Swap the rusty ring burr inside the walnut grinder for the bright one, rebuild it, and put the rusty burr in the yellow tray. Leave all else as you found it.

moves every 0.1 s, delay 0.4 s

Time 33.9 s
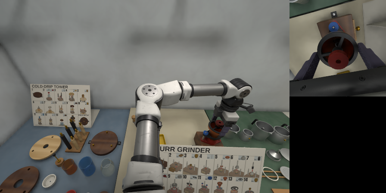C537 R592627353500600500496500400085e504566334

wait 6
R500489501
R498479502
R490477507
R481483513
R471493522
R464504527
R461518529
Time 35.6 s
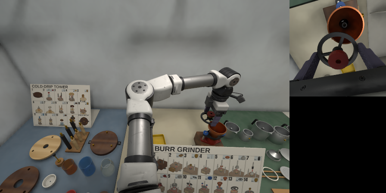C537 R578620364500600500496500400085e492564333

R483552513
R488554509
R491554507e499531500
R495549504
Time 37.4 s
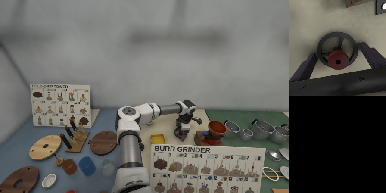C537 R559673377500600500496500400097e484591333

R507449494
R510448492
R516449489
R520452486
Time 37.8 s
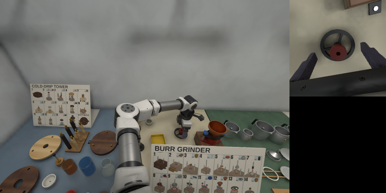C537 R560660377500600500496500400101e483583333

R526458481
R531464477
R536472473
R539480471
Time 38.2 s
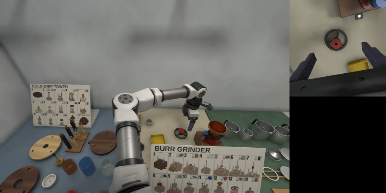C537 R565638373500600500496500400102e485571333

R538490473
R533498476
R522504483
R512506491
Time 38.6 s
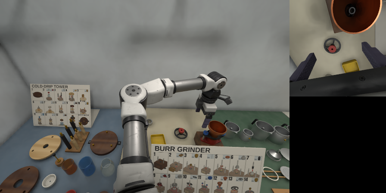C537 R579623363500600500496500400102e496565334

R505505497
hold
R500500500
hold
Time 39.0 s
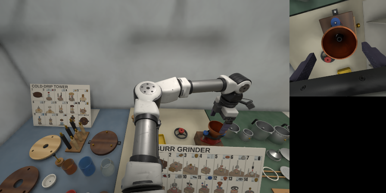C537 R591623354499600500496500400102e504564334

R500501500
R500506500
R499512499
R499514499
R500511500
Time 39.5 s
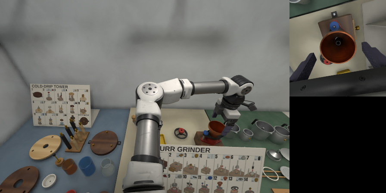C537 R592624353500600500496500400102e504565334

R500506500
R500502500
hold
R500500500500500500460
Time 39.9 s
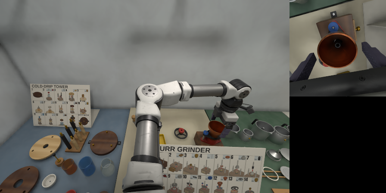C537 R592629353500600500496500400102e504567334

R500500500500500500460
R500500500500500500460
R500500500500500500460
R500500500500500500460
R500500500500500500490
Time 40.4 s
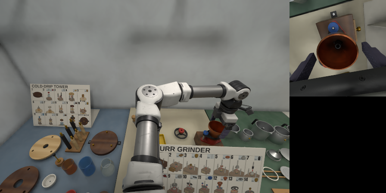C537 R592629353500600500496500400095e504567334

R500500500500500500490
R500500500500500500490
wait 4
R500488500
R500475500
R497469500
R493471499
R481479498e482494499
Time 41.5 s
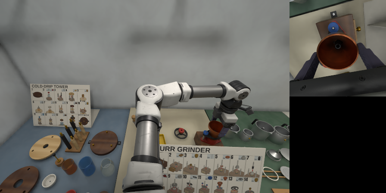C537 R591629353500600500496500400084e504567334

R469488498e470498499
R457501497e457501497
R450512497e451502494
R451524497e452510493
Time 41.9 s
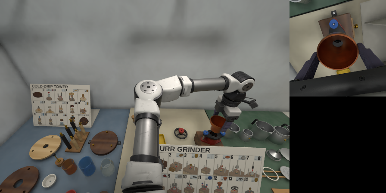C537 R589617353500600500496500400084e500562333

R455533497
R462542498
R469547499
R477551498
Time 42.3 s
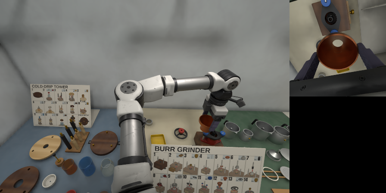C537 R570619352500600500496500400084e480564331

R484552499
R490548500
R495541500
R498529500
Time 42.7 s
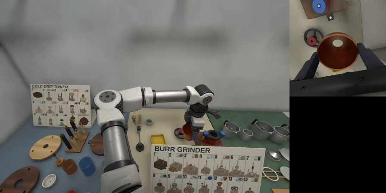C537 R555638351500600500496500400084e468573328

R500518500500500500512
R500508500
hold
hold
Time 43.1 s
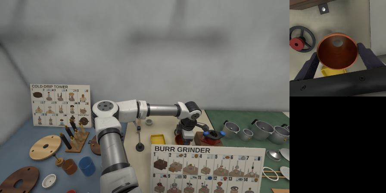C537 R551658350500600500496500400084e466582328

hold
hold
hold
hold
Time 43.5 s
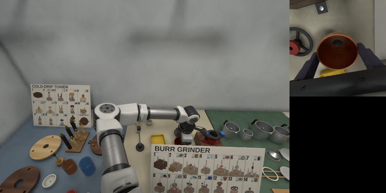C537 R552661350500600500496500400092e466583328

hold
R500490500500506500460
R501479500500513500460
R505468500500517501460
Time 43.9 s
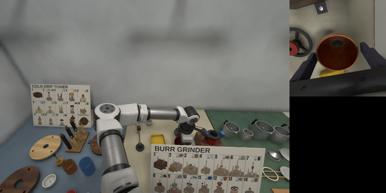C537 R552661350500600500496500400096e466583328

R511461500500517501500
R523461501500517500460
R535465501500518500467
R543471502500518500500
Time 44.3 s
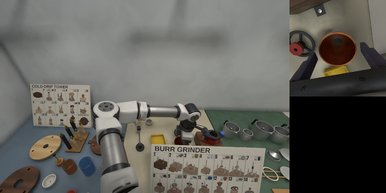C537 R552653350500600500480500402081e467578328

R548477502500518500500
R551484502500517500500
R553489503500517500500
R553493503500518500500
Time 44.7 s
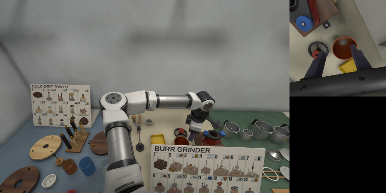C537 R566638351500600500455500411050e478571332

R551497502500518500500
R543502501501518500500
R532506502501517499500
R517508502500516499500
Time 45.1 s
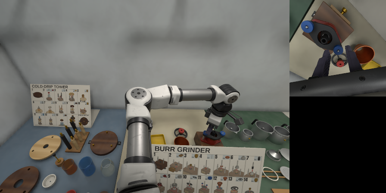C537 R588632352500600499433499426034e501570335

R506508501500517500500
R501506500501528500500
R500502500501540500500
R500500500500546500500
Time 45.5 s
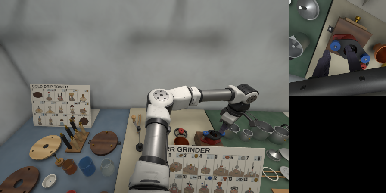C537 R602634353500600499416499446034e515572334

R500500500500547500500
R500500500500548500500
R500500500500548501500
R500500500500547501500
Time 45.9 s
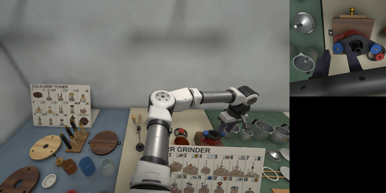C537 R603635353500600500400500497034e515574334

R500500500500544500500
R500500500500528500500
hold
R500500500
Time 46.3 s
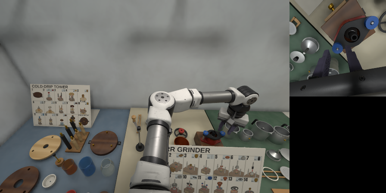C537 R603635353500600500423500563034e515574334

hold
R500501500
R500506500
R500511500
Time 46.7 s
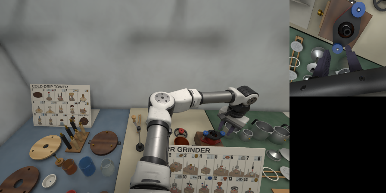C537 R603635353500600500440500580034e515575334

R500512500
R500510500
R500506499
hold
hold
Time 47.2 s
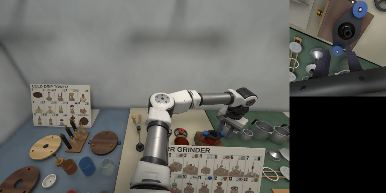C537 R603639353500600500440500580034e515577334

R500499500500501500466
hold
R500500500500500500500
hold
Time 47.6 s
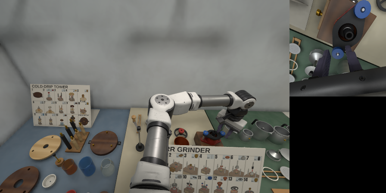C537 R603641353500600500440500580034e515577334

hold
hold
hold
hold
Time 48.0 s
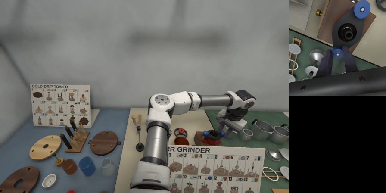C537 R603640353500600500441500581023e515577334

R500500500500478500500e499504500
R500500500500456500500
R500500501500448499500
R500500501500448499500
R500500501500448499500
R500500500500448499500
R500500500500448499500
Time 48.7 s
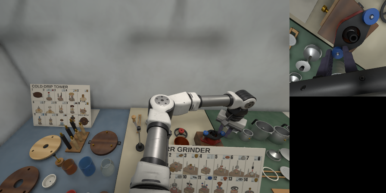C537 R603640353500600500413500550023e515578334

R500500500500448499500
R500500501500448499500
R500500501500448499500
R500500501501448499500
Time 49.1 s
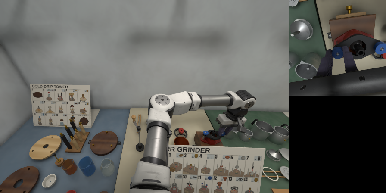C537 R603640353500600500403500474023e515577334

R500500501501448500500
R500500500501448500500
R500500500501448499500
R500500501501448499500
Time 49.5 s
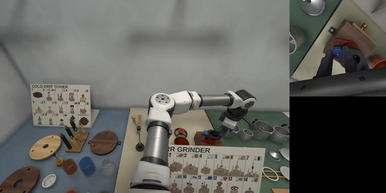C537 R603640353500600499450499414023e515576334

R500500501500448499500
R500500500500448500500e500502500
R500500500500448500500
R500500500500448499500
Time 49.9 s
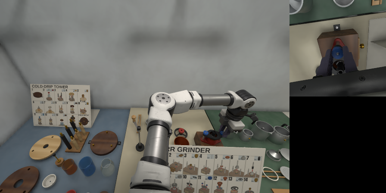C537 R603640353500600500525500403023e515575334

R500500500500448499500
R500500500500448499500
R500500500500448499500
R500500500500448499500
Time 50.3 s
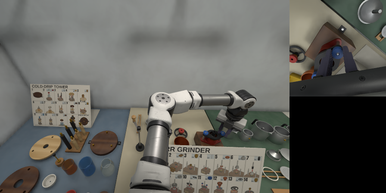C537 R603640353500600500586500449023e515575334

R500500500500448499500
R500500501500448499500
R500500501500448499500
R500500501500448499500
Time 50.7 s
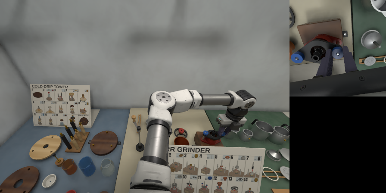C537 R603640353500600500597500525023e515573334

R500500501500451499510
R500500501501469500508
R500500501501489500500
hold
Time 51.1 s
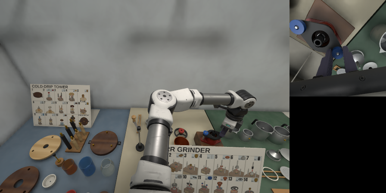C537 R603640353500600500552501586023e516572334

hold
R500500499
hold
hold
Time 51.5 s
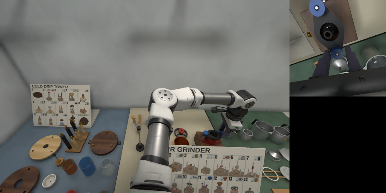C537 R603640353500600500516500599033e516571334

hold
hold
hold
R500500500500523500500
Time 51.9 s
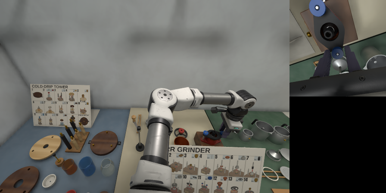C537 R603640353500600500517500599031e516571334

R500500500500546500500
R500500500500555501500
R500500500500556501500
R500500500500556501500
R500500500500555500500
R500500500500555500500
